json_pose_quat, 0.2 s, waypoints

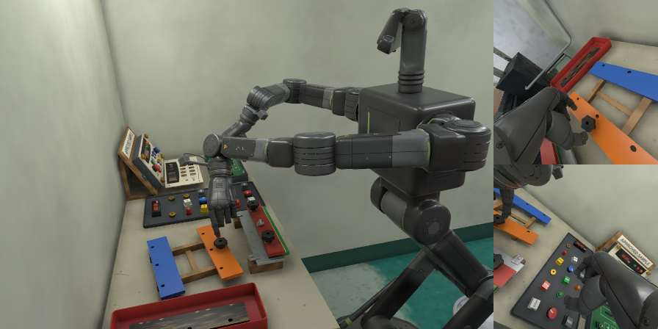R 449 -292 172, 0 0 -100, 100 -2 0, 30, tips 15 16 124, 15 78 125, 6 44 75, -10 40 66, -21 39 59. L 561 -6 96, -1 0 -100, -22 -97 1, 31, tips 15 -15 125, 15 -78 125, 6 -44 74, -10 -40 66, -22 -40 59. Base. Camera 653 870 637, -19 -90 -38, -97 23 -7
{"right": {"position": [0.449, -0.292, 0.172], "rotation": [0.003, -0.714, -0.700, 0.000], "gripper": 0.030, "thumb": [0.015, 0.016, 0.124], "index": [0.015, 0.078, 0.125], "middle": [0.006, 0.044, 0.075], "ring": [-0.010, 0.040, 0.066], "little": [-0.021, 0.039, 0.059]}, "left": {"position": [0.561, -0.006, 0.096], "rotation": [0.003, 0.994, -0.112, -0.004], "gripper": 0.031, "thumb": [0.015, -0.015, 0.125], "index": [0.015, -0.078, 0.125], "middle": [0.006, -0.044, 0.074], "ring": [-0.010, -0.040, 0.066], "little": [-0.022, -0.040, 0.059]}, "base": [0.000, 0.000, 0.000]}

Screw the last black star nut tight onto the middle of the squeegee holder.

{"right": {"position": [0.448, -0.291, 0.173], "gripper": 0.031, "thumb": [0.015, 0.015, 0.124]}, "left": {"position": [0.561, -0.005, 0.096], "rotation": [0.002, 0.995, -0.105, -0.002], "thumb": [0.016, -0.014, 0.124], "index": [0.015, -0.079, 0.125], "middle": [0.006, -0.043, 0.074], "ring": [-0.010, -0.040, 0.065], "little": [-0.022, -0.040, 0.060]}}
